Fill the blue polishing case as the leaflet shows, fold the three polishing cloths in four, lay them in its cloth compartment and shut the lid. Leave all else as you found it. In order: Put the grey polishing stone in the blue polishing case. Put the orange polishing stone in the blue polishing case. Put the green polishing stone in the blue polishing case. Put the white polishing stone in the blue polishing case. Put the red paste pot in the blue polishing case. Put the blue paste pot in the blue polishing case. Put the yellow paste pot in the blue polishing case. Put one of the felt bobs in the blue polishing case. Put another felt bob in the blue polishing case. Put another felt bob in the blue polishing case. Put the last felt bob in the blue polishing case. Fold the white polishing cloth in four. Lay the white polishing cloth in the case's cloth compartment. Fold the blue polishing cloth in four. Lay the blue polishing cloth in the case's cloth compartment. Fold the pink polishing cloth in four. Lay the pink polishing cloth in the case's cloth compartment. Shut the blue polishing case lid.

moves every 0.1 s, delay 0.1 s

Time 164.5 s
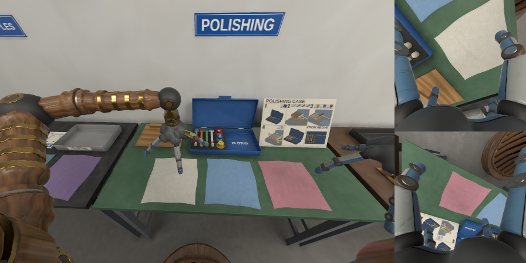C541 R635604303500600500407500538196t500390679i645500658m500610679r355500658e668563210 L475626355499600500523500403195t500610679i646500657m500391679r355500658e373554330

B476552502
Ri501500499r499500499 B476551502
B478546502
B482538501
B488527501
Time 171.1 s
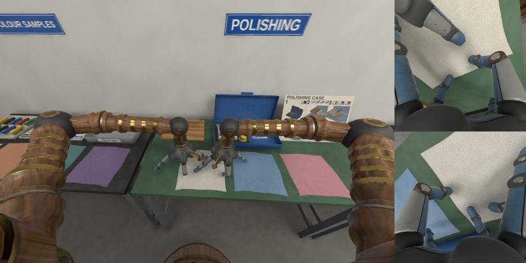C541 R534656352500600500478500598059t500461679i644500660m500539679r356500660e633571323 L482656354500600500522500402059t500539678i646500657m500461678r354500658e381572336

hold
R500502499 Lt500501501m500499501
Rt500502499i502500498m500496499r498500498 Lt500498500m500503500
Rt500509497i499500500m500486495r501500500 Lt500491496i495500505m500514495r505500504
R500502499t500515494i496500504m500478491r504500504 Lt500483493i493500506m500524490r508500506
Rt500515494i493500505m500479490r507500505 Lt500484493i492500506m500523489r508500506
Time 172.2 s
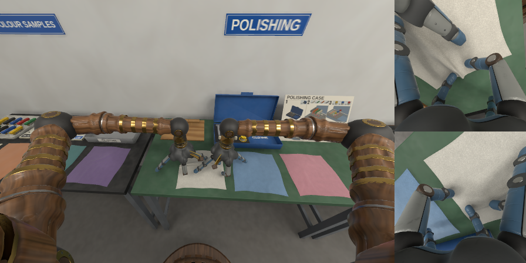C541 R534657352500600500478500598048t500466677i643500661m500534678r357500661e633571324 L482657354500600500522500402048t500533677i645500658m500466677r357500660e381572336

Rt500492502m500507502 Lt500508502m500494502
Rt500492502m500507502 Lt500508502r499500499
Ri505500496m500507502r497500497 Lt500507502m500495502
Rt500493503m500508503 Lt500507502m500494502
Rt500492503i503500497m500508503
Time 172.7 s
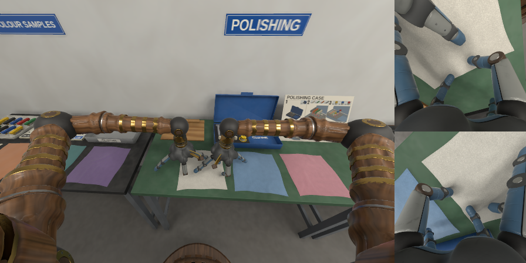C541 R534656352500600500478500598054t500463678i646500658m500536678r358500661e633571324 L482656354500600500522500402054t500537678i646500657m500464678r354500657e381572336

Rm500508503r497500497 Lm499494502
Lm499494503
Rt500499501i499500501m500500501r496500496 Lt500506503m499493503
Rt500506498i495500504m500491497r498500498
Rt500511495i493500506m500483493r502500501
R500502499t500511496i492500506r505500504 Lm500492503
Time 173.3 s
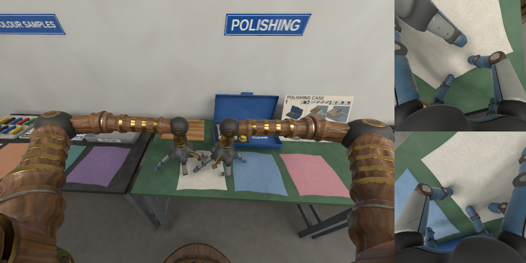C541 R534657352500600500478501598040t500469676i642500661m500528675r362500664e633571324 L482656354500600500521500402055t500538678i646500657m500463678r354500657e381572336

R500501499t500494503i504500497m500509503r491500492
R500501499 Lt500505502
R500499499t500489505 L500499499
Rt500491504m500508503r495500496 Lm500492503
Rt500491503m500506503r496500496
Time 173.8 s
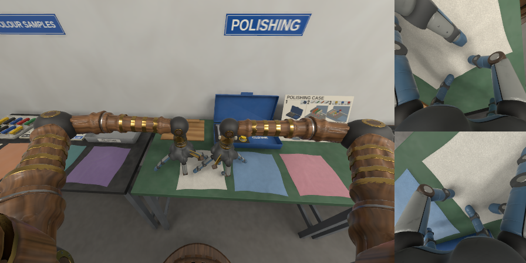C541 R534657352500600500478500598047t500467677i646500657m500533677r356500660e633571324 L482656354500600500522500402062t500541680i646500657m500460680r354500657e381572336

Rt500491503m500506503r498500498 Lt500499500
Rt500491503m500506503
Rm500507503 Lt500498500m500497501
Rt500492503 Lt500498500
Rt500491503m500508503 Lt500500499m500496501
L500502500m500496500
Rm500509503 L500503499
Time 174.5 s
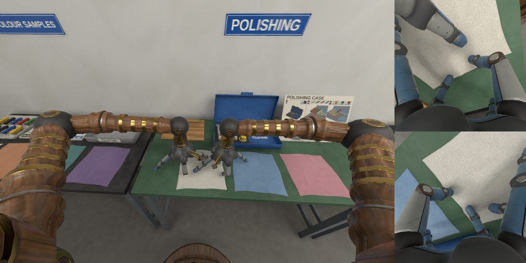C541 R534656352500600500478500598050t500464678i646500657m500534678r354500657e633571324 L482656354500600501522501402060t500540679i646500657m500460679r354500657e381572336

Rt500491504
Rm500510504
Rt500498502m500502502 Lt500497500m500501500
Rt500504501m500497501 Lt500496500m500504500
Rt500505500m500496500 Lt500496500m500505500
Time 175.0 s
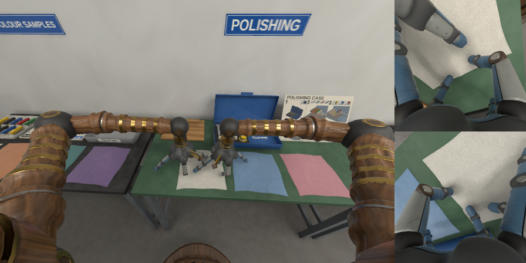C541 R534656352500600500478500598049t500465679i646500657m500534679r354500657e633571324 L482656354500600501522501402057t500537678i646500657m500460679r354500657e381572336

Rt500506500m500495500 Lt500496500
Rt500506500m500495500 Lt500496500m500504500
R500503499t500505500 Lt500496500m500504500
Rt500505500m500496501 Lt500496501
Rt500504500m500497501 Lt500496501m500503501
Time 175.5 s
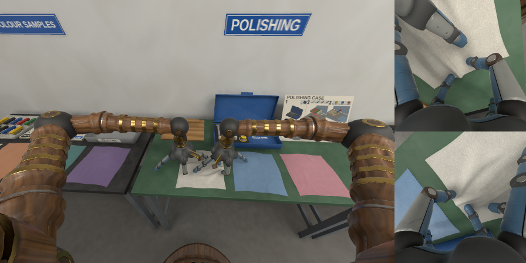C541 R534656352500600500478500598033t500475678i646500657m500527678r354500657e633571324 L482656354500600500522500402045t500531678i646500657m500467678r354500657e381572336

Rt500504501m500497501 Lt500496500m500503501
Rt500504501m500497501 Lt500495500m500504501
Rt500504501m500497501 L499502500t500495500m500504500
Rt500505500m500496500 Lt500495500m500504500
Rt500505500m500496500 Lt500495500m500504500
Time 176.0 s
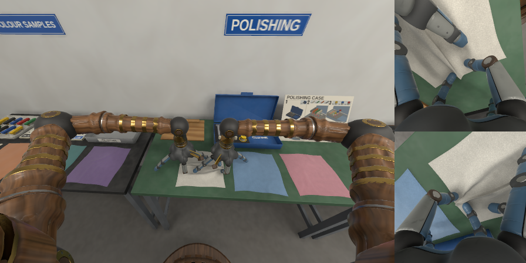C541 R534656352500600500478500598018t500482679i646500657m500520678r354500657e633571324 L482656354500600500522500402032t500524679i646500657m500472678r354500657e381572336

Rt500504500m500496500 Lt500495500m500504500
Rt500504501m500497501 Lt500495500m500504500
Rt500503501m500497501 Lt500495500m500504501
Rt500504501m500497501 Lt500496500m500503501
Rt500504501m500496501 Lt500496500m500504500
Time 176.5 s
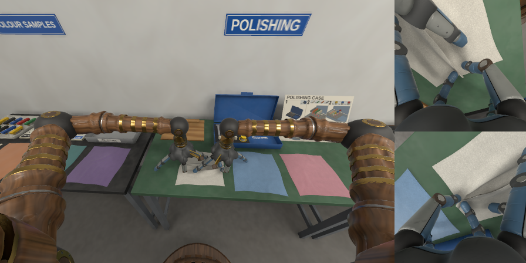C541 R534656352500600500478500598003t500491679i646500657m500514678r354500657e633571324 L482656354500600500522500402017t500516679i646500657m500479678r354500657e381572336

Rt500504500m500496500 Lt500496500m500504500
Rt500506501m501500500 Lt500496501m500504501
Rt500508497i499500501m500492496r501500501 Lt500496501m500503501
Rt500514490i496500504m500479488r506500505 Lt500495500m500504500
Rt500520484i492500507m500468479r507500506 Lt500494499m500505500
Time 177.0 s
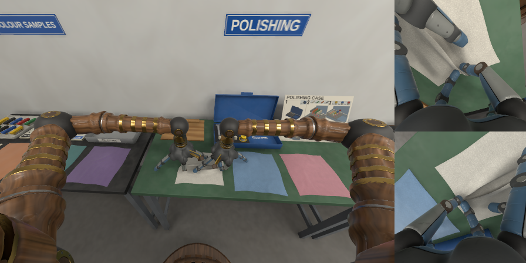C541 R534656352500600500478500598000t500495680i645500659m500513680r356500659e633571324 L482656354500600500522500402003t500508679i646500657m500486679r354500657e381572336

Rt500522484i491500507m500468478r508500506 Lt500494500
Ri491500507r508500506 Lt500495501m501500500
Ri492500506r508500506 Lt500490494i497500503m500513493r502500502
Ri492500505r508500505 Lt500483488i493500506m500525484r505500504
Ri492500505r508500505 Lt500478484m500533478r508500506
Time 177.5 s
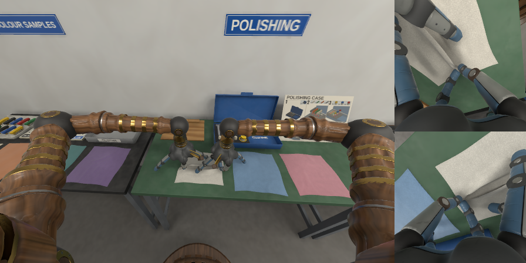C541 R534656352500600500478500598000t500494680i633500668m500511679r367500668e633571324 L482656354500600500522500402000t500505680i645500659m500486680r355500658e381572336

Ri494500504r508500505 Li492500506r508500506
Ri493500504r508500505 Li492500506r508500506
Ri495500503r509500505 Li492500506r508500505
Ri498500501 Li492500505r508500505
Ri498500501r504500502 Li492500505r508500505
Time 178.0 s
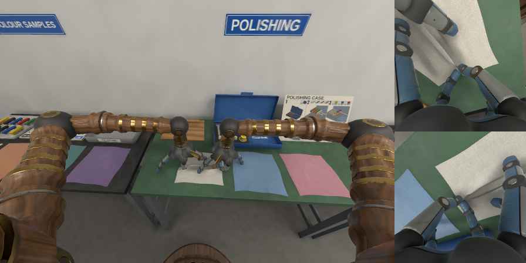C541 R534656352500600500478500598000t500494680i623500674m500511679r380500675e633571324 L482656354500600500522500402000t500506680i632500668m500487679r368500667e381572336

Rr503500501 Li492500505r506500504
Li492500505r506500504
Ri498500501r502500501 Li493500503r506500504
Li496500502r506500504
R500503499 L500502500i497500501r507500504
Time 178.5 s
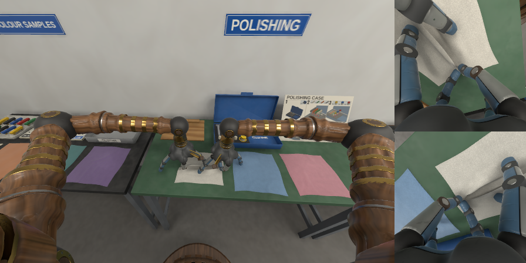C541 R534656352500600500478500598000t500494680i621500675m500511679r384500677e633571324 L482656354500600500522500402000t500506680i620500675m500487679r377500673e381572336

R500500499i499500500r501500500 L500499499i496500502r506500503
R500496499i499500500 L500495499
R500490499i498500500 L500490499
R500486499i497500501 L499485499
R500485498i497500501 L499484498
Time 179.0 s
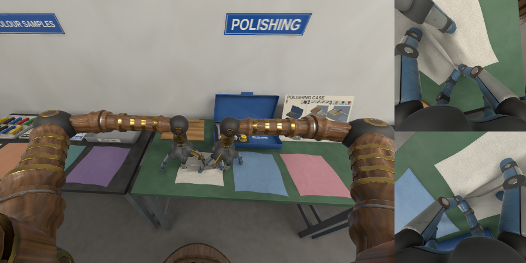C541 R534653352500600500478500598000t500494680i618500676m500511679r385500677e633569323 L482653354500600500522500402000t500506680i616500677m500488679r384500677e380570335

R500486499 L500486499
R500486500 L501486499
R500486500e499490501 L500486499e501490500
R500487499 L500487499
R499488498 L500488499
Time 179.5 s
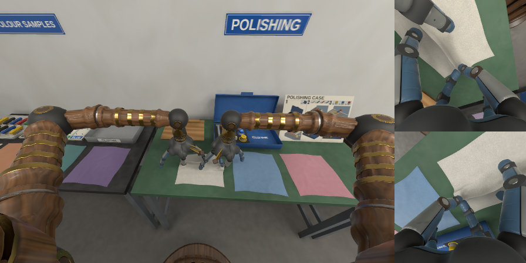C541 R534645352500600500478500598000t500495679i616500677m500511679r385500677e633564323 L482644354500600500522500402000t500506680i616500677m500488679r384500677e380565335

R500491499 L500491499
R500494499 L499494499
R500497500
L500499499
R500499499
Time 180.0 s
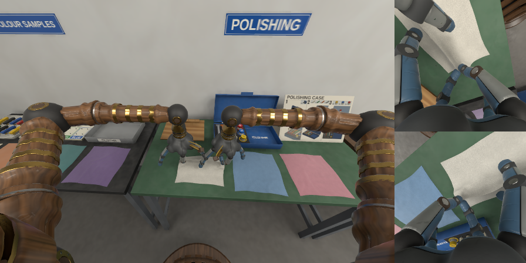C541 R534642352500600500478500598000t500495679i616500677m500511679r385500677e633563323 L482642354500600500522500402000t500506680i616500677m500488679r384500677e380563335

hold
hold
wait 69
R500496499 L500495499
R500491499 L500491499
R500486499 L500487499
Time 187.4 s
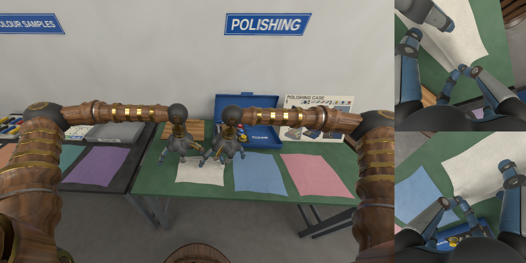C541 R534640352500600500478500598000t500495679i616500677m500511679r385500677e633562322 L482640354500600500522500402000t500506680i616500677m500488679r384500677e380563335

R500484499 L500484499
R499483499 L500483499
R499483499 L500483499e502489500
R500483499 L499483499
R500483499e498489500 L500483499
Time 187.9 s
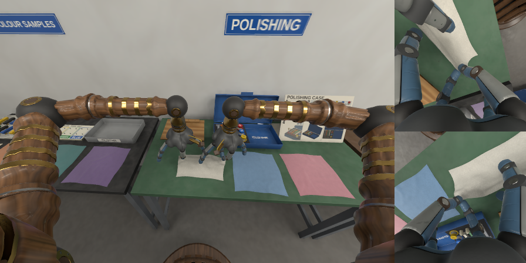C541 R534631352500600500478500598000t500495679i616500677m500511679r385500677e634558322 L482631354500600500522500402000t500506680i616500677m500488679r384500677e380557334

R500483499 L500483499
R500483499 L500483499
R500483499 L500483500
R500484499 L500483499
R500484499 L500484499
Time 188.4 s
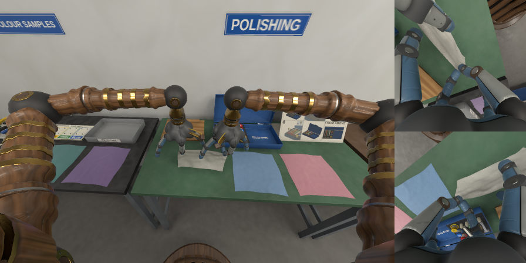C541 R534622352500600500478500598000t500495679i616500677m500511679r385500677e633552321 L482622354500600500522500402000t500506680i616500677m500488679r384500677e380553334

R500486498 L500486499
R499489499 L500489499
R499492499 L500492499
hold
hold
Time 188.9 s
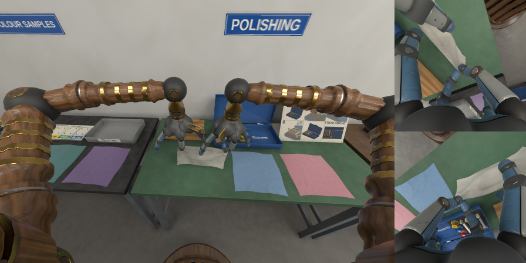C541 R534617352500600500478500598000t500495679i616500677m500511679r385500677e633550321 L482617354500600500522500402000t500506680i616500677m500488679r384500677e380550334

hold
R500499499
hold
hold
hold
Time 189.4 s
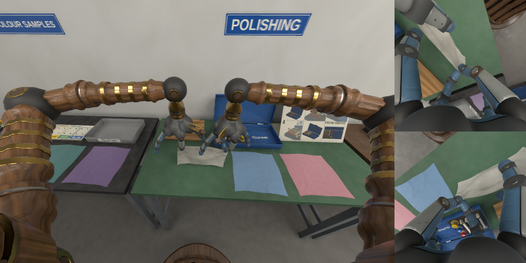C541 R534617352500600500478500598000t500495679i616500677m500511679r385500677e633550321 L482617354500600500522500402000t500506680i616500677m500488679r384500677e380550334

hold
hold
hold
hold
hold
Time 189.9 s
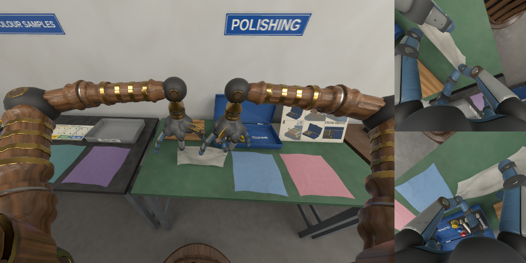C541 R534617352500600500478500598000t500495679i616500677m500511679r385500677e633550321 L482617354500600500522500402000t500506680i616500677m500488679r384500677e380550334

hold
hold
hold
hold
hold
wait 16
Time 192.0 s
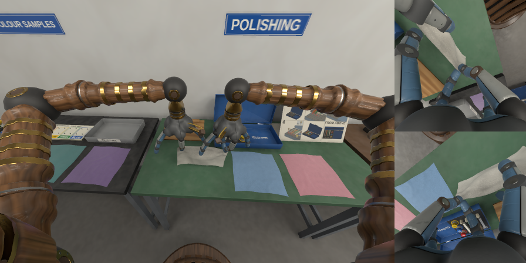C541 R534617352500600500478500598000t500495679i616500677m500511679r385500677e633550321 L482617354500600500522500402000t500506680i616500677m500488679r384500677e380550334

hold
hold
hold
hold
hold
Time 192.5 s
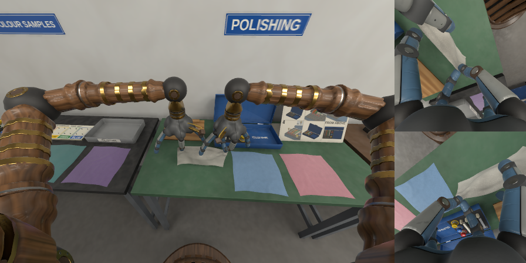C541 R534617352500600500478500598000t500495679i616500677m500511679r385500677e633550321 L482617354500600500522500402000t500506680i616500677m500488679r384500677e380550334

hold
hold
hold
R500499504e498499501 L500499504e501499501
R501499509e497499502 L500499509e503499502
R501500514e496502504 L500499514e504502503
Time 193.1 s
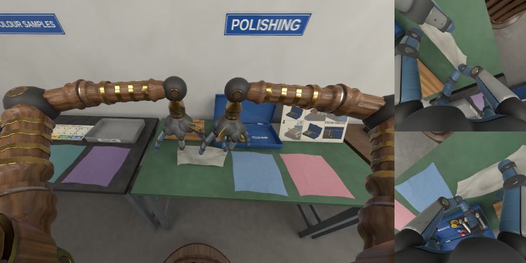C541 R534617354500600500478500598000t500495679i616500677m500511679r385500677e633549321 L482617356500600500521500402000t500506680i616500677m500488679r384500677e381550334

R501500517e495503505 L501500517e506503504
R501501518e494504505 L501501518e506505505
R500503515e495504505 L501503515e505505504
R500508505 L500508505e501506502
R499512494 L499513495e500507501
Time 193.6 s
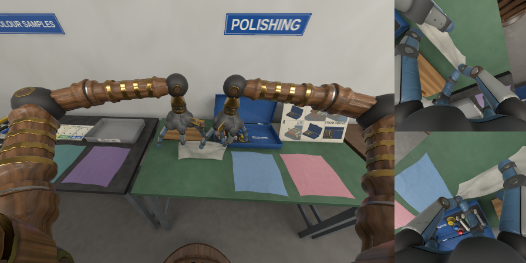C541 R534619362500600499478501598000t500495679i616500677m500511679r385500677e631551323 L483619364500600500522500402000t500506680i616500677m500488679r384500677e383552335

R499514488 L499514488
R499514486 L500513485
R499513485 L500513485
R500513485 L499514485
R500513485 L499513485
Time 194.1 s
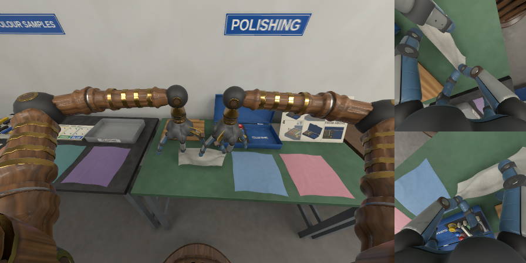C541 R534627355500600500478500598000t500495679i616500677m500511679r385500677e633555322 L482627357500600500522500402000t500506680i616500677m500488679r384500677e381556335

R499513485 L499512485
R499512485 L499512485
R499513484 L499513485
R500513485e502506499 L499513485e497506499
R500513485e502506499 L499513485
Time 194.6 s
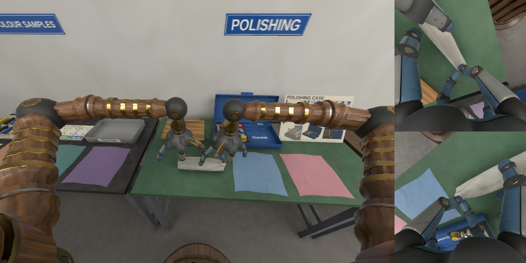C541 R534636347500600500478500598000t500497678i616500677m500509678r385500677e634559322 L482635349500600500522500402000t500506680i616500677m500488679r384500677e379559334

R499512485t500519487m500473481e501508500 L499512485
R499512485e501508500 L500513485
R499512485m500472480 L500513485
R499513485t500518487 L499513484
R499513485 L499512485
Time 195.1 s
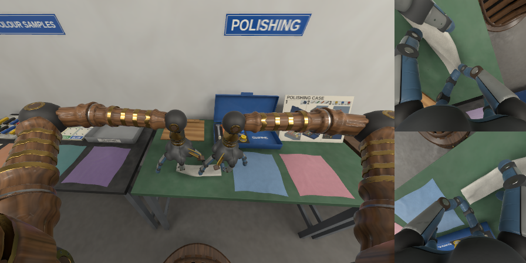C541 R533644339500600500478500598000t500496678i616500677m500509678r385500677e635563321 L482643341500600500522500402000t500506680i616500677m500488679r384500677e378564334

R500513485 L499512485
R500513485t500513491i492500503m500480487r507500503 L499513485
R499512484t500506495i491500504m500489493r509500503 L500512484
R499511483t500500499i492500503m500498499r508500503 L500511484
R499510483t500500499i506500498r493500497e501505500 L499510483
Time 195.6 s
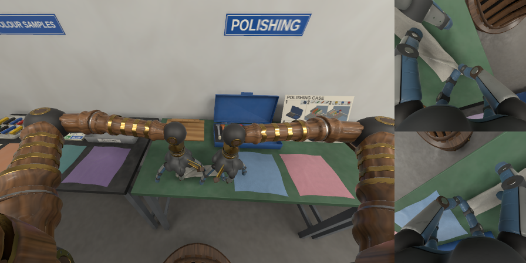C541 R533650331500600500478500598000t500494678i608500680m500509678r393500680e636568321 L481650334500600500522500402000t500506680i616500677m500488679r384500677e378569334

R499507484i515500494m500499499r485500494 L499507483e500502501
R500505485i517500492r483500492 L499505484
R500503487i513500493m500498498r487500493 L499503488
R500502491i509500495r491500495 L500502491
R500500495i506500497r494500497 L500501495
